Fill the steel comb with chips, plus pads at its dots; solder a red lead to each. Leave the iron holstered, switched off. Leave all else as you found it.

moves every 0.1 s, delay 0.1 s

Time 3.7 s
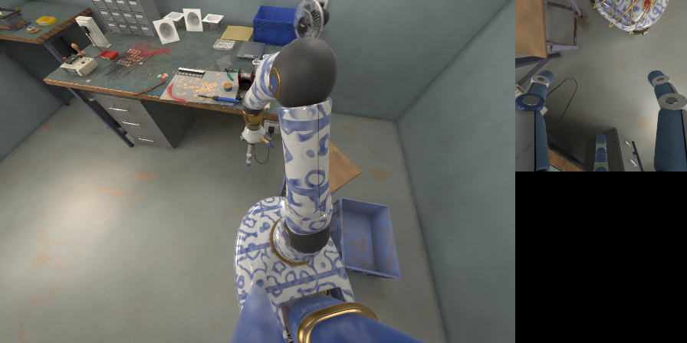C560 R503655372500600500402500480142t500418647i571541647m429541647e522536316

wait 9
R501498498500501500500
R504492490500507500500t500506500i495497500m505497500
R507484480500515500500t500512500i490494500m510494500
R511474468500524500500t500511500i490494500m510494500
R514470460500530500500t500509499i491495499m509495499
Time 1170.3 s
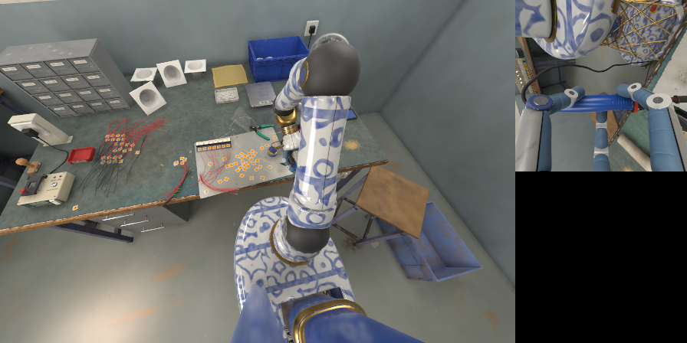C561 R543650335532571437517561578043t500464646i533515647m487508647e530545320

R498487503502494501500
R492475507503488502500
R476473516502483501500
R461479526499480500500
R451485532498480499500
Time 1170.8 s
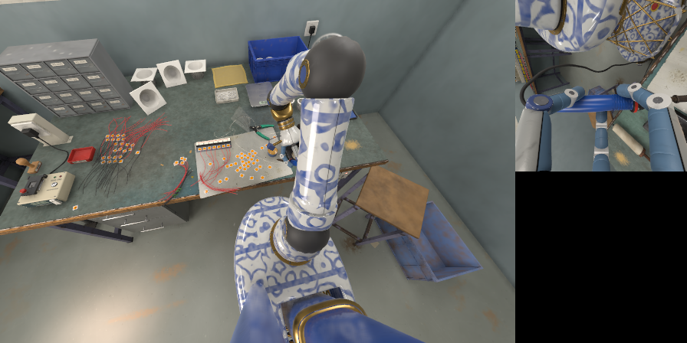C561 R539642339540573445504559581043t500464646i533515647m487508647e527541315

R449489532498482498500
R449494532499483498500
R449497532499483499500
R450502532500482500500
R450507532501482502500
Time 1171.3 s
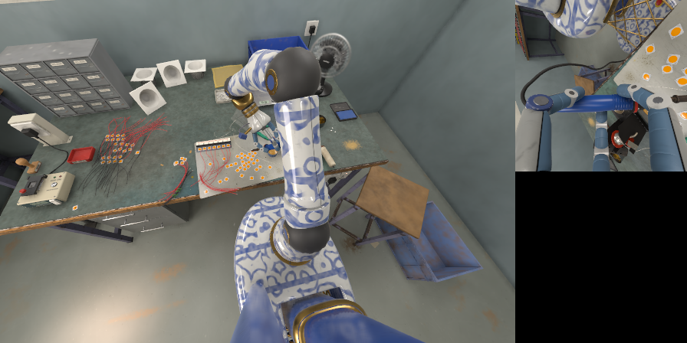C561 R514637356558571459479561576043t500464646i533515647m487508647e514549323

R450512532502482503500
R451515531502482504500
R452517530501483503500
R453518529501484502500
R459517523500487499500
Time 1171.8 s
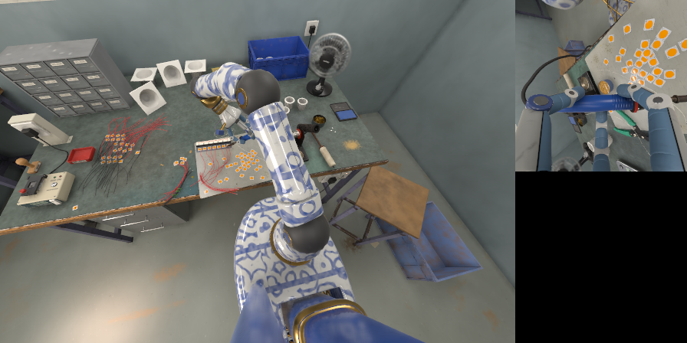C561 R491642371564574478456559568043t500464646i533515647m487508647e498564331

R469514517500490497500
R484508509
R495503503501498499500
hold
hold
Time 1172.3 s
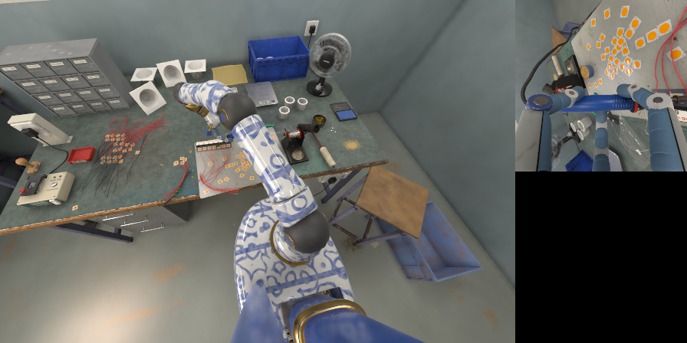C561 R475648380568572489446560559043t500464646i533515647m487508647e487578333

hold
hold
hold
hold
R500501500
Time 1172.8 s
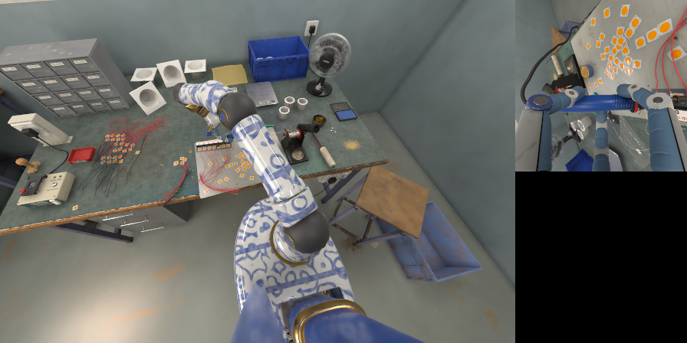C561 R475649381568572489446560560043t500464646i533515647m487508647e487577333

R501502500
hold
hold
hold
hold
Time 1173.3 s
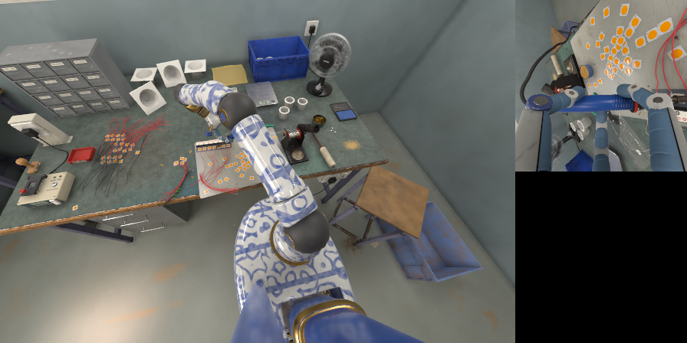C561 R475649381568572489446560560043t500464646i533515647m487508647e487577333

hold
hold
hold
hold
hold
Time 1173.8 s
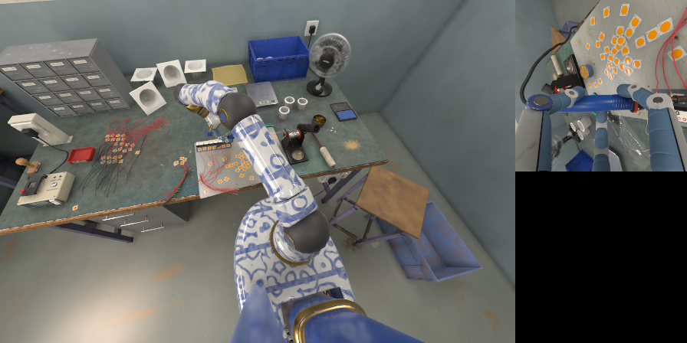C561 R475649381568572489446560560043t500464646i533515647m487508647e487577333

hold
hold
hold
hold
hold
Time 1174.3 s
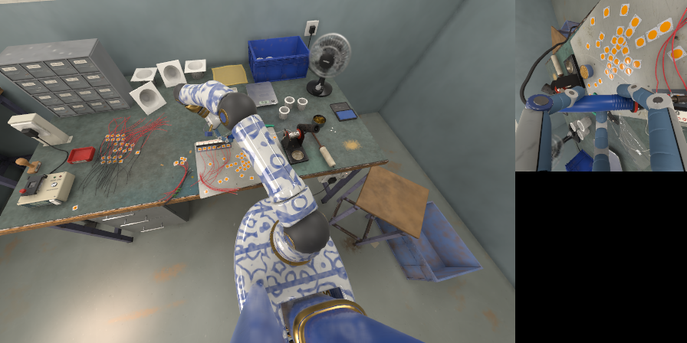C561 R475649381568572489446560560043t500464646i533515647m487508647e487577333

hold
hold
hold
hold
R499500500
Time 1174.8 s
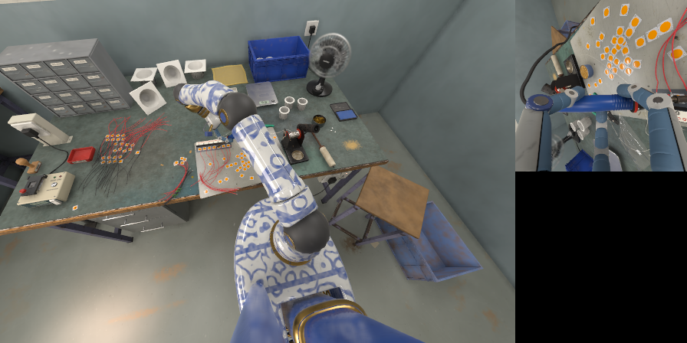C561 R475649381568572489446560560043t500464646i533515647m487508647e487577333

hold
R499501500
hold
hold
hold
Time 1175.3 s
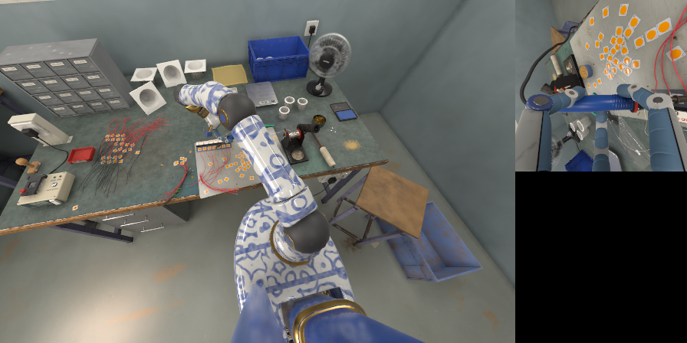C561 R475650381568572489446560560043t500464646i533515647m487508647e487578333

hold
hold
hold
hold
R501497499
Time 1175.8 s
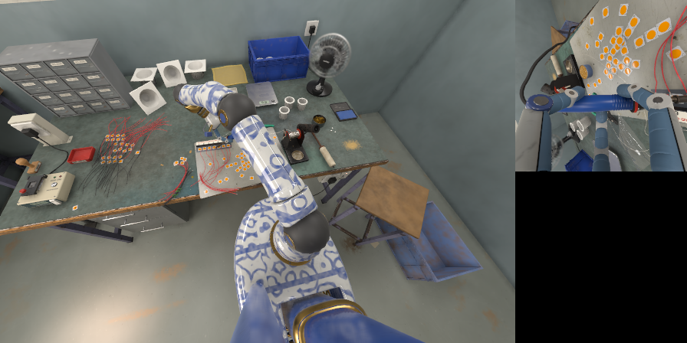C561 R475650381568572489446560560043t500464646i533515647m487508647e487578333

R501495499
R502496500
R503498501
R503501501
R501502500
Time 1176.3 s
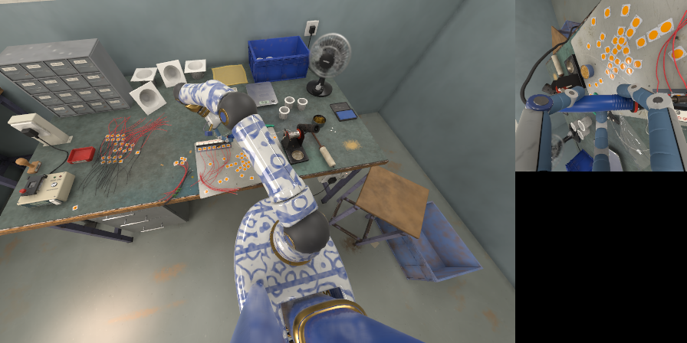C561 R476648381568572489446560560043t500464646i533515647m487508647e487577333

R499502499
R497500499
R496499499
R496499499
hold
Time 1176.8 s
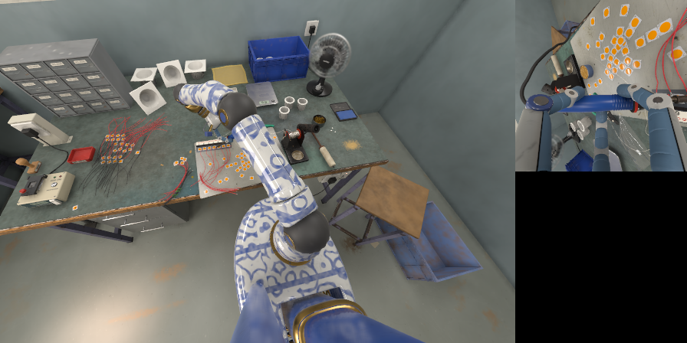C561 R475649380568572489446560560043t500464646i533515647m487508647e487577333

hold
R500500500
hold
hold
hold
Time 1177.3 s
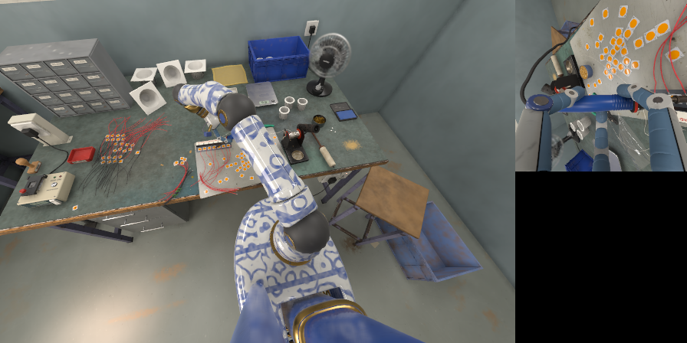C561 R474649380568572489446560560043t500464646i533515647m487508647e486578333

R502499500
R503499500
R504497500
R503496501
R502497501
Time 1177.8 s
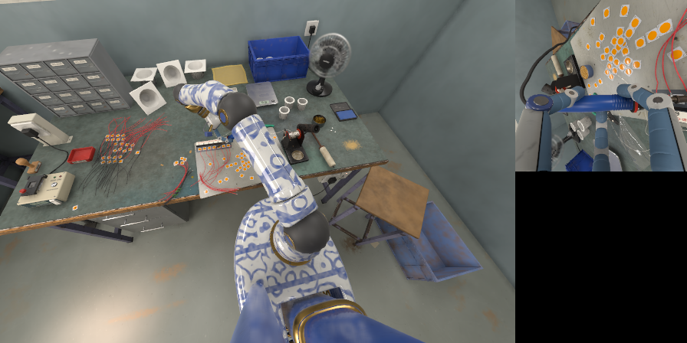C561 R475649380568572489446560560043t500464646i533515647m487508647e487577333

R501499500
hold
hold
hold
hold
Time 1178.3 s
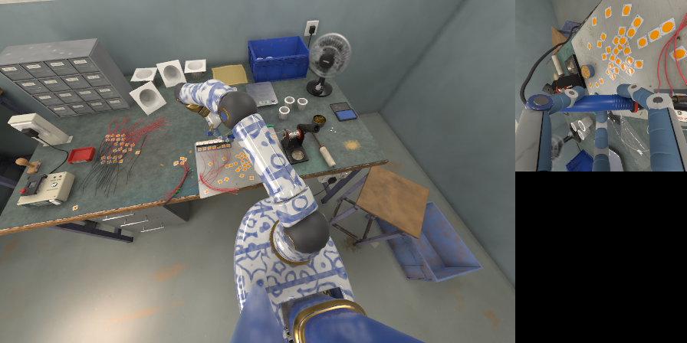C561 R476648380568572489446560560043t500464646i533515647m487508647e487576333

hold
R498500500
R496501500
R496502500
R498503500
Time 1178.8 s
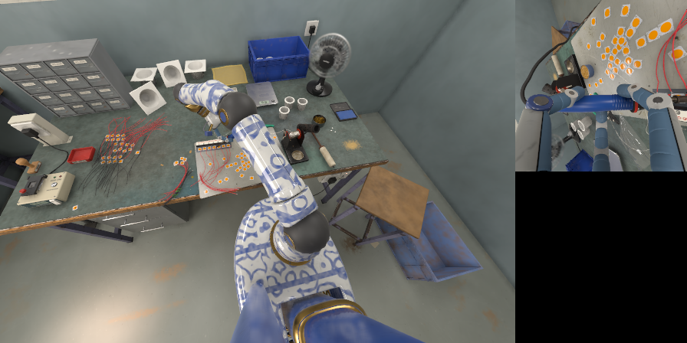C561 R475649380568572489446560560043t500464646i533515647m487508647e487577333

R500504500
R500504500
hold
hold
hold
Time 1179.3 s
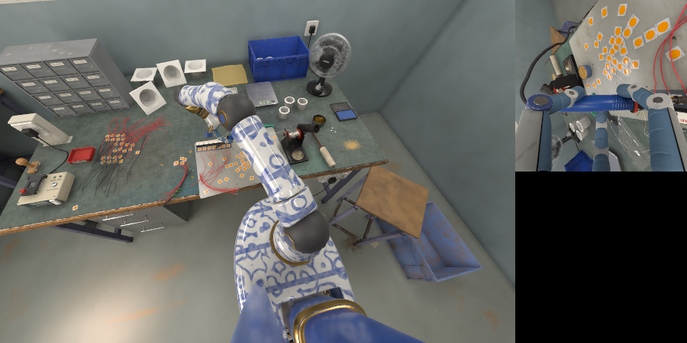C561 R475650381568572489446560560043t500464647i533515647m487508647e486578333

hold
hold
hold
hold
hold
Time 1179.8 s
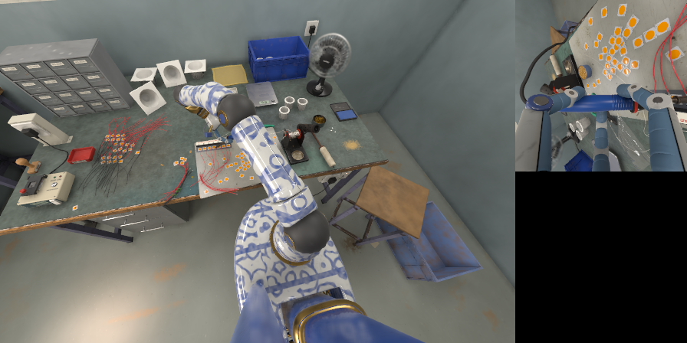C561 R475650381568572489446560560043t500464647i533515647m487508647e486578333

hold
hold
hold
hold
hold
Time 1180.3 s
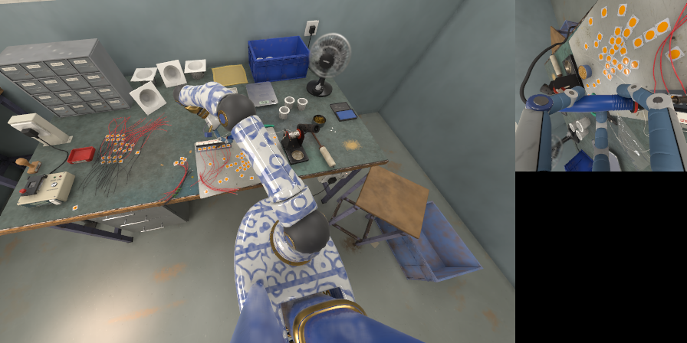C561 R475650381568572489446560560043t500464647i533515647m487508647e486578333

hold
hold
hold
hold
hold
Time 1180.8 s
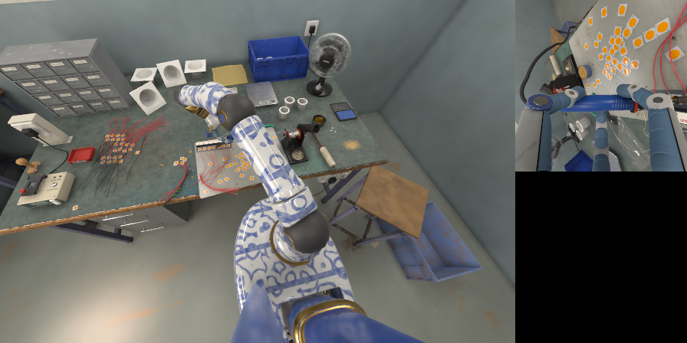C561 R475650381568572489446560560043t500464647i533515647m487508647e486578333

hold
hold
hold
hold
hold
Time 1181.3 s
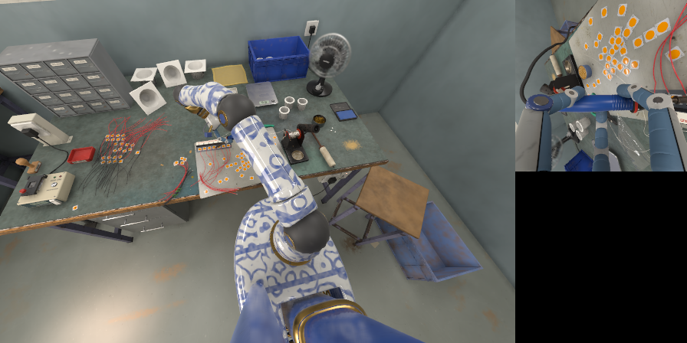C561 R475650381568572489446560560043t500464647i533515647m487508647e486578333

hold
hold
hold
hold
hold
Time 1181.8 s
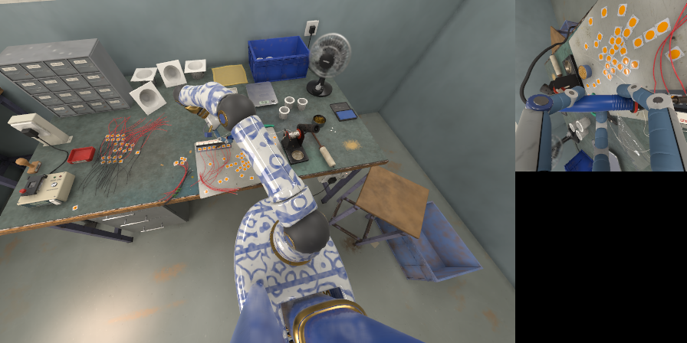C561 R475650381568572489446560560043t500464647i533515647m487508647e486578333

hold
hold
hold
hold
hold
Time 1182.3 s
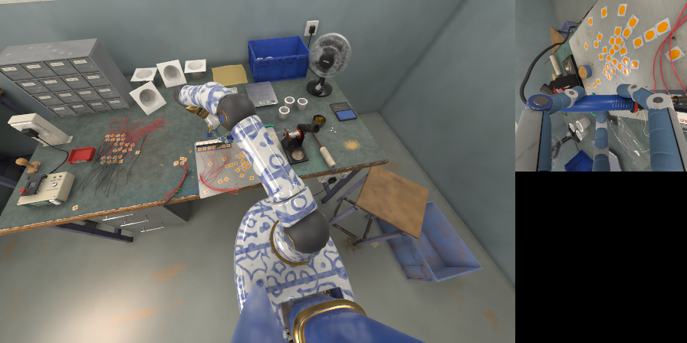C561 R475650381568572489446560560043t500464647i533515647m487508647e486578333

hold
hold
hold
hold
hold
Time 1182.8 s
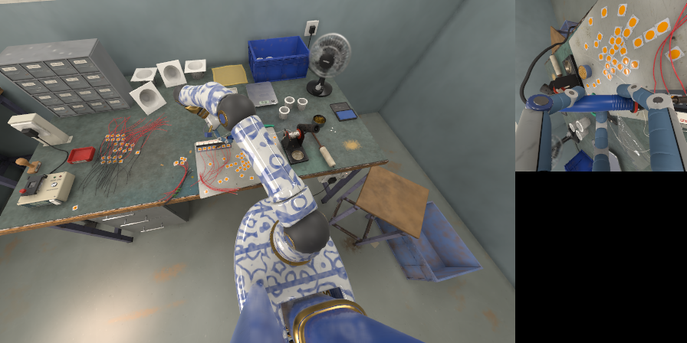C561 R475650381568572489446560560043t500464647i533515647m487508647e486578333

hold
hold
hold
hold
hold
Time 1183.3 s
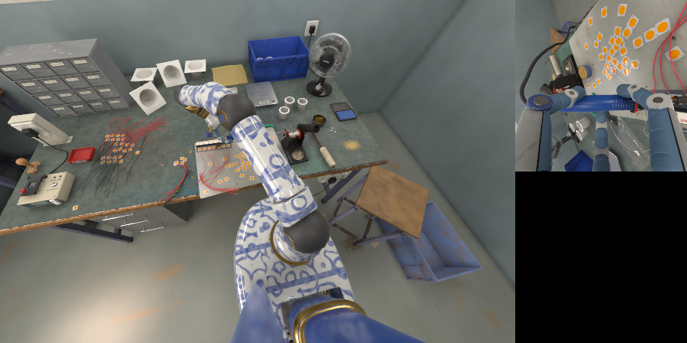C561 R475650381568572489446560560043t500464647i533515647m487508647e486578333

hold
hold
hold
hold
hold
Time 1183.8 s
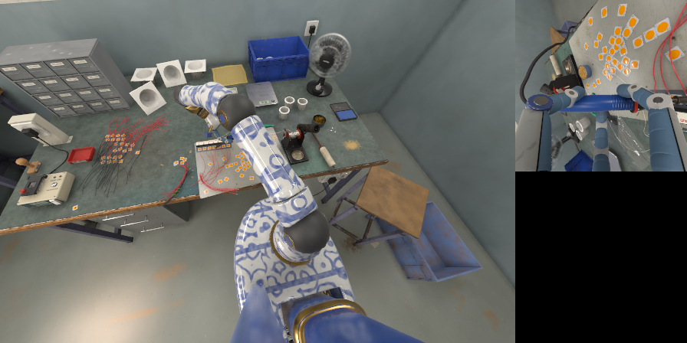C561 R475650381568572489446560560043t500464647i533515647m487508647e486578333

hold
hold
R500499499
hold
R499499498
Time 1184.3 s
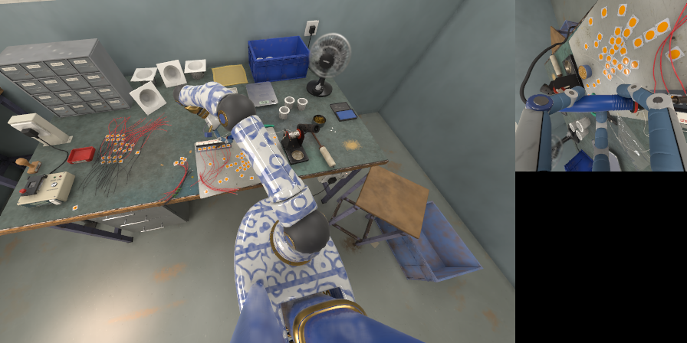C561 R475650381568572489446560560043t500464647i533515647m487508647e486578333

hold
R499499499
hold
R500498500
R501496500
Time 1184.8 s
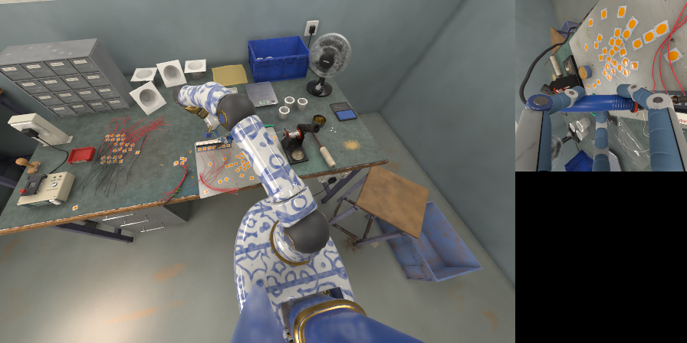C561 R474650380568572489446560560043t500464647i533515647m487508647e486578333

R504495502
R508495503
hold
R503498501
hold
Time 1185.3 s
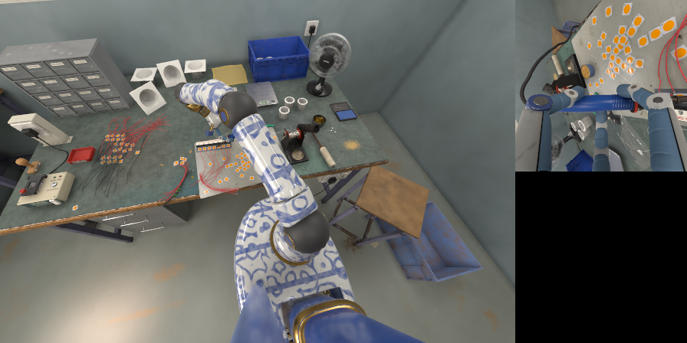C561 R476648381568572489446560560043t500464647i533515647m487508647e488576333

hold
hold
hold
hold
hold
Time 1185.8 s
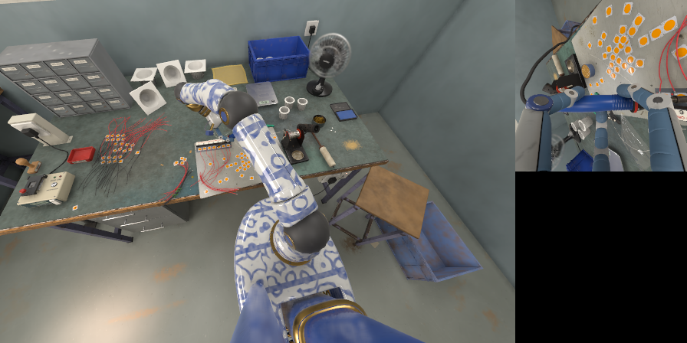C561 R477648381568572489446560560043t500464647i533515647m487508647e488576333

hold
R498502499
R497504499
R496503499
R496501499
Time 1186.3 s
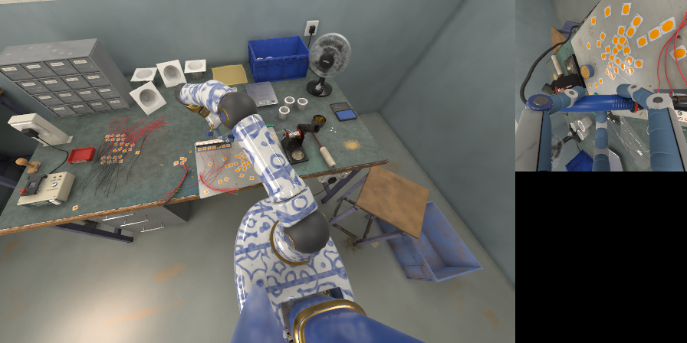C561 R476649381568572489446560560043t500464647i533515647m487508647e487577333

R496500499
R496500499
hold
hold
hold
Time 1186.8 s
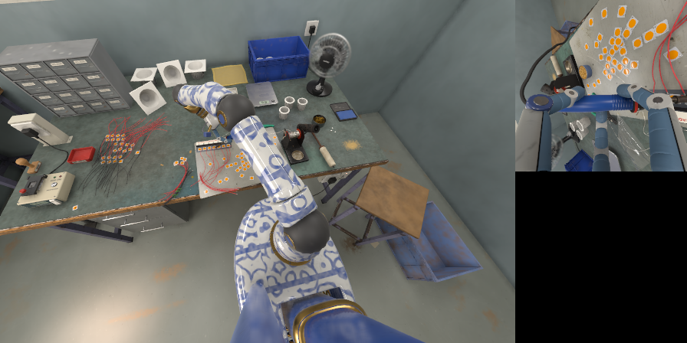C561 R474650380568572489446560560043t500464647i533515647m487508647e486578333

hold
hold
R502499500
R503499500
R504497501
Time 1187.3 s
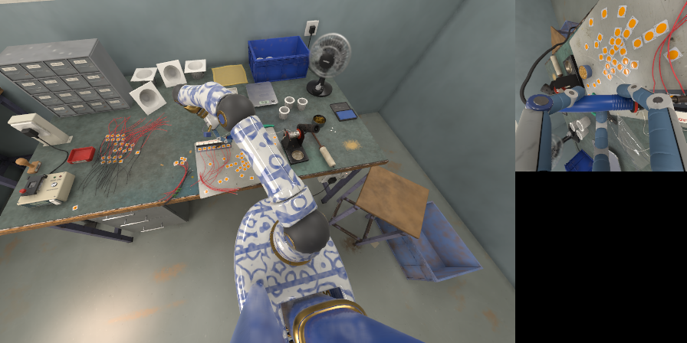C561 R474650380568572489446560560043t500464647i533515647m487508647e486578333

R504496501
hold
hold
hold
hold
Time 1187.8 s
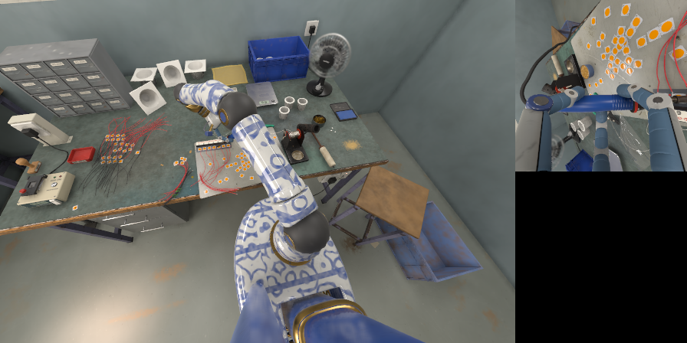C561 R476649381568572489446560560043t500464647i533515647m487508647e487577333

hold
hold
hold
R497499499
R495499498
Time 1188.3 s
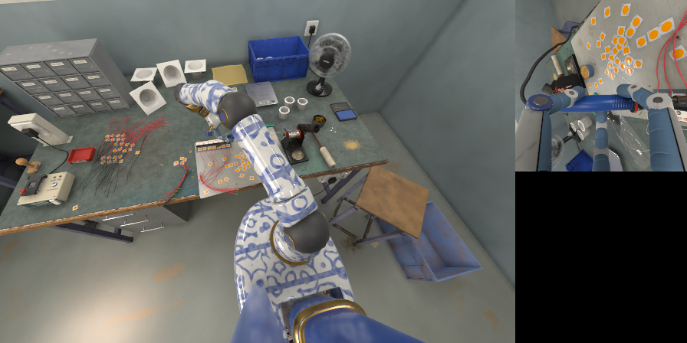C561 R476649381568572489446560560043t500464647i533515647m487508647e487577333

R496501498
R499503499
R500504500
R501504500
hold
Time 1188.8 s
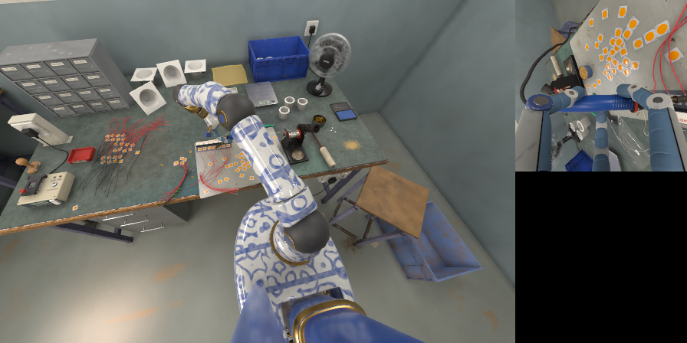C561 R474650380568572489446560560043t500464647i533515647m487508647e486578333

hold
hold
hold
hold
hold
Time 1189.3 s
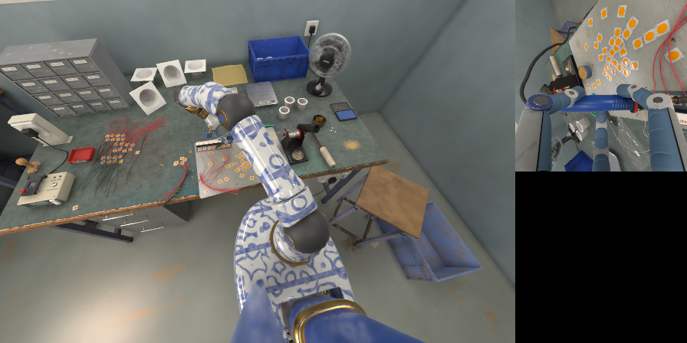C561 R475650380568572489446560560043t500464647i533515647m487508647e486578333

hold
hold
hold
hold
hold
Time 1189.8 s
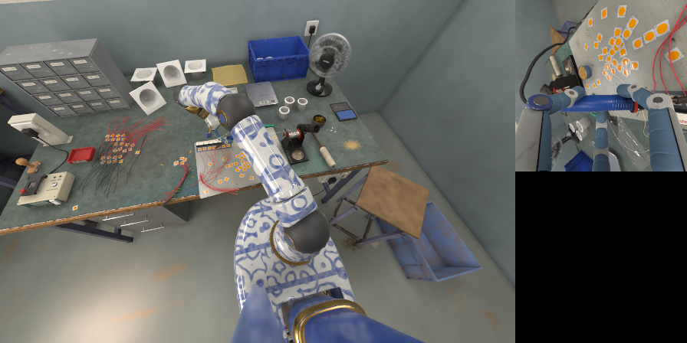C561 R475650380568572489446560560043t500464647i533515647m487508647e486578333

hold
hold
hold
hold
hold
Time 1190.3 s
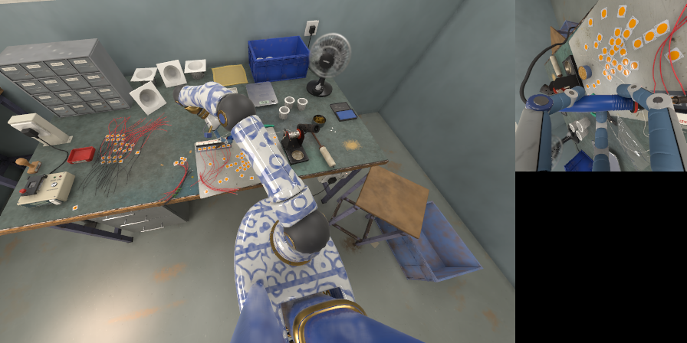C561 R475650380568572489446560560043t500464647i533515647m487508647e486578333

hold
hold
hold
hold
hold
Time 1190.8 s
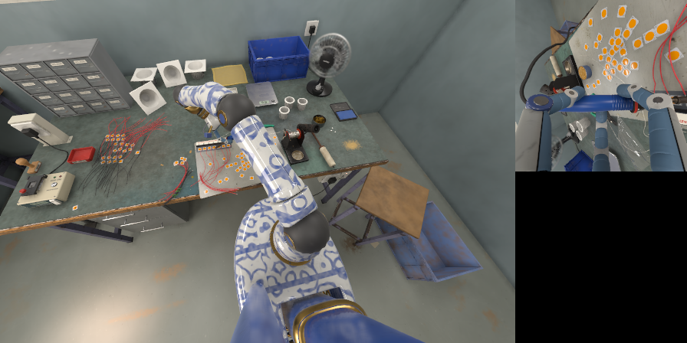C561 R475650380568572489446560560043t500464647i533515647m487508647e486578333

hold
hold
hold
hold
hold
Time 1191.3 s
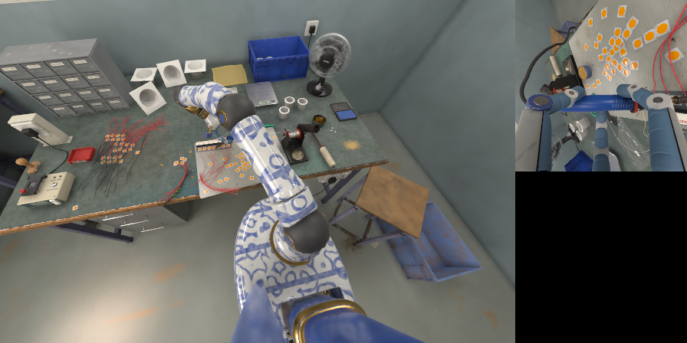C561 R475650380568572489446560560043t500464647i533515647m487508647e486578333

hold
hold
hold
hold
hold
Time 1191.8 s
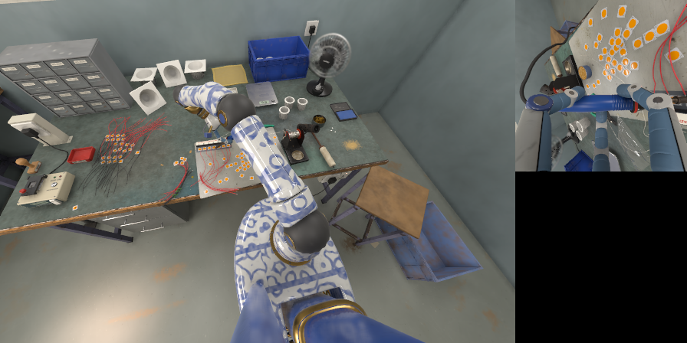C561 R475650380568572489446560560043t500464647i533515647m487508647e486578333

hold
hold
hold
hold
hold
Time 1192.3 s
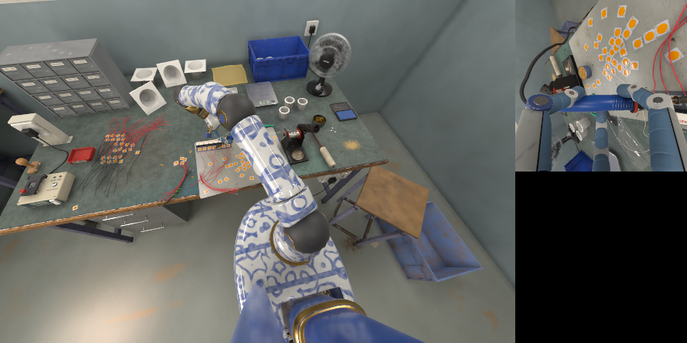C561 R475650380568572489446560560043t500464647i533515647m487508647e486578333

hold
hold
hold
hold
hold
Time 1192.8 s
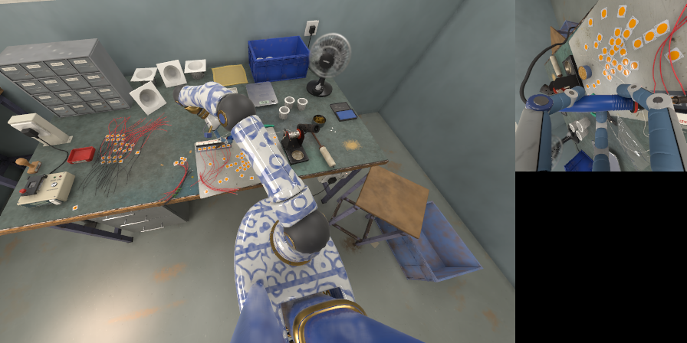C561 R475650380568572489446560560043t500464647i533515647m487508647e486578333

hold
hold
hold
hold
hold
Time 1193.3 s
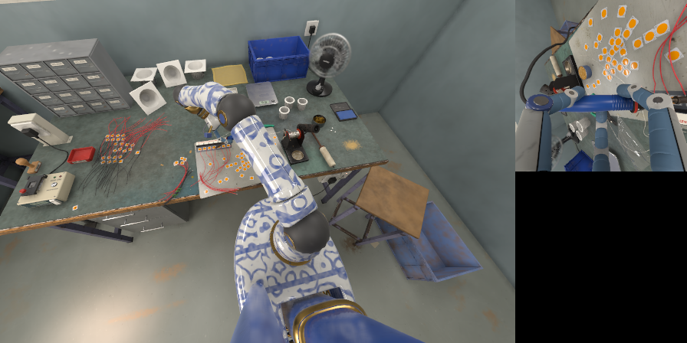C561 R475650380568572489446560560043t500464647i533515647m487508647e486578333

hold
hold
R500499500
R500498500
R500496500
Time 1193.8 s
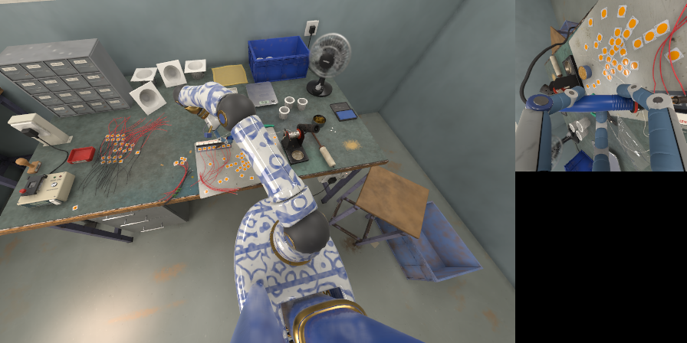C561 R475650380568572489446560560043t500464647i533515647m487508647e486578333

R501496500e503499502
R504496501
R507496501
R505497501
hold
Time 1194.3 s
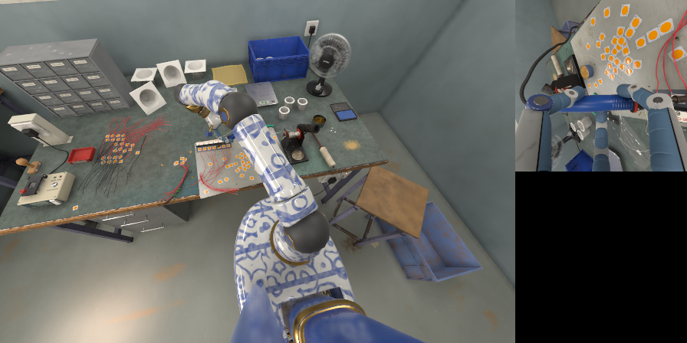C561 R476649380568572489446560560043t500464647i533515647m487508647e488577333

hold
hold
hold
hold
hold
